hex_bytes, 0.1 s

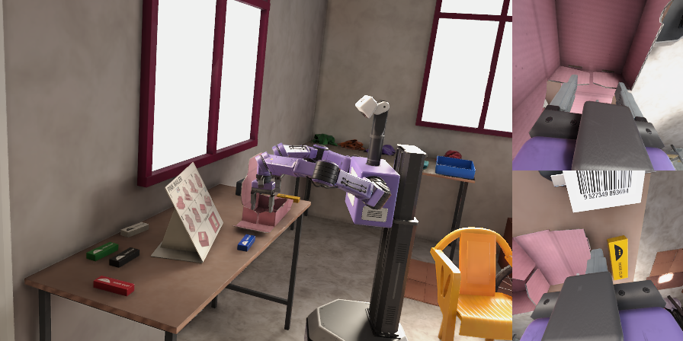R 172 669 2377, 3 100 8, 31 -8 95, 0. L 84 651 1996, 3 100 -1, 94 -3 -34, 72. Base. Camera 731, 2 23 97, 100 -9 0

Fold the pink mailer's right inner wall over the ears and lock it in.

807809812800800800FFF8008008008008008003C8800800800
